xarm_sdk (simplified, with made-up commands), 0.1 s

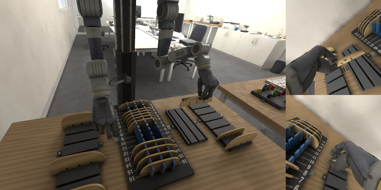R 545 -202 115, 6 1 -100, 100 -2 6, 14, tips 15 32 124, 24 62 126, 6 62 125, -10 41 66, -21 39 59. L 484 257 153, 7 0 -100, -100 3 -7, 1, tips 15 -38 124, 24 -53 125, 6 -54 125, -10 -41 57, -22 -41 52. Base. Camera 877 -217 517, -76 30 -58, 33 94 6
right.set_servo_cartesian([545.0, -202.4, 114.8, 176.8, -0.9, 88.8])
right.set_gripper_position(125)
right.move_thumb(15.2, 32.4, 124.3)
right.move_index(24.2, 61.5, 125.6)
right.move_middle(6.4, 61.5, 125.4)
right.move_ring(-10.2, 40.6, 65.9)
right.move_little(-21.2, 39.0, 59.2)
left.set_servo_cartesian([483.6, 257.0, 153.2, -176.3, 0.2, -91.8])
left.set_gripper_position(7)
left.move_thumb(14.5, -38.0, 124.2)
left.move_index(23.8, -53.3, 125.4)
left.move_middle(6.1, -54.3, 124.8)
left.move_ring(-9.7, -41.1, 57.1)
left.move_little(-21.7, -41.2, 51.8)
base.move(0.0, 0.0, 0.0)

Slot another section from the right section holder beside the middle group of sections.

right.set_servo_cartesian([562.4, -229.2, 112.4, 176.7, -0.8, 88.7])
right.move_thumb(15.1, 32.5, 124.3)
right.move_index(24.2, 61.6, 125.6)
right.move_middle(6.4, 61.9, 125.4)
right.move_ring(-10.2, 40.6, 65.6)
right.move_little(-21.6, 39.1, 58.8)
left.set_servo_cartesian([459.3, 210.8, 152.8, -176.4, 0.0, -91.9])
left.set_gripper_position(0)
left.move_thumb(17.0, -55.3, 117.6)
left.move_index(21.6, -43.7, 121.5)
left.move_middle(5.7, -47.8, 121.5)
left.move_ring(-10.2, -41.9, 56.0)
left.move_little(-21.3, -41.2, 51.8)
